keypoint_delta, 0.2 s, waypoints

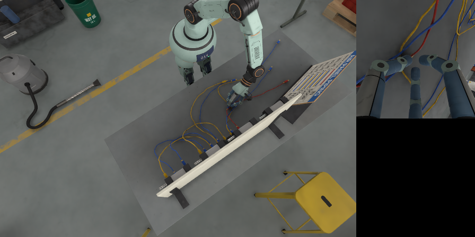R 220 1188 549, -48 74 -48, -87 -35 34, 16, tips 0 -16 147, 14 8 146, -14 8 147. Base. Camera 2083, -8 93 36, 100 8 0

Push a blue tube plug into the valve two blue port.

R496516494493497504506502499t500503499i496498499m504498499 B500500500
